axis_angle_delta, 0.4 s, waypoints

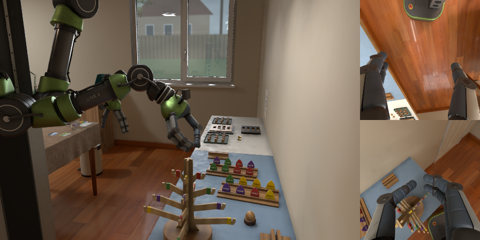R 603 154 1166, 63 -23 -74, -31 -95 4, 13, tips 0 -16 145, 12 15 147, -12 14 146. L 17 423 1061, 0 0 -100, -100 0 0, 126, tips 0 75 145, 12 -74 147, -12 -74 147. Base. Camera 953 -451 1404, -52 82 -24, 84 54 0

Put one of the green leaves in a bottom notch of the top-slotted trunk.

right position: 0.0 -0.2 0.0; rotation: 1.00 0.08 -0.01 0.1; gripper: 1.4; thumb: 0.0 -0.1 0.0; index: 0.0 0.0 0.0; middle: 0.0 0.0 0.0
left position: 0.0 -0.2 0.1; rotation: 0.99 0.09 -0.09 0.1
base: -0.2 3.9 3.4
